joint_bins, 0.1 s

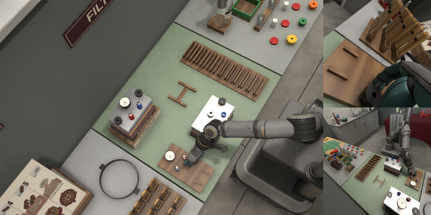R joints 98 -38 130 100 78 43 -81, 387 392 817, 0 0 -100, 31 95 0, 42, tips 12 11 104, 18 66 105, 3 67 105. Torso joints 431. Base. Camera 220 682 2215, 28 -28 -92, -83 -56 -8

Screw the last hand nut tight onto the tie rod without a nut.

129 127 128 128 128 128 128 115 128 132 129 127 124 128 128 124 128 128 128 128 128
